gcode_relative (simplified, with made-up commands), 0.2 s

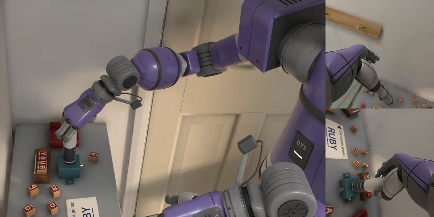R 408 -418 145, 22 -39 -89, 89 46 1, 28, tips 12 23 124, 24 65 124, 7 66 124, -10 43 56. L 440 60 355, 26 -71 -65, -95 -31 -5, 96, tips 15 12 123, 21 -106 124, 4 -106 125, -13 -107 122. Base. Camera 696 442 884, -45 -69 -57, -88 46 14

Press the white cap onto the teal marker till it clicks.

T1 G91 G1 X0.5 Y0.4 Z7.7 A0.0 B0.0 C0.0 S12.4
